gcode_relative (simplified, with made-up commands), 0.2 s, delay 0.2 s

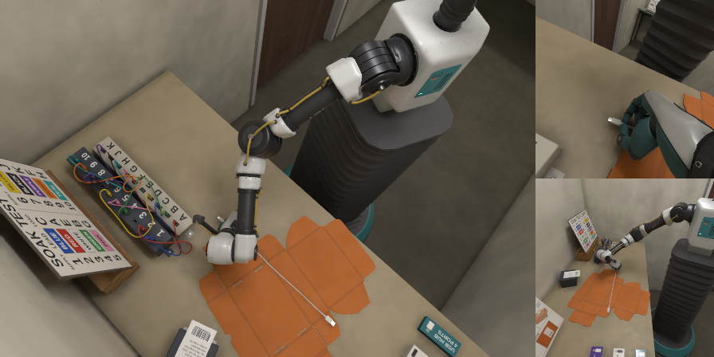R 115 -582 833, -29 -16 -95, -47 88 0, 0, tips 18 38 106, 20 52 108, 6 43 67, -10 40 60, -21 40 54. Base. Camera 459 -705 2041, -34 23 -91, 36 93 11

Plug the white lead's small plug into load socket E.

G91 G1 X0.2 Y-0.3 Z13.7
M100 (thumb) -0.1 1.0 -0.7
M100 (index) 0.6 -1.6 -0.6
M100 (middle) 0.0 0.0 1.2
M100 (ring) 0.1 2.0 0.7
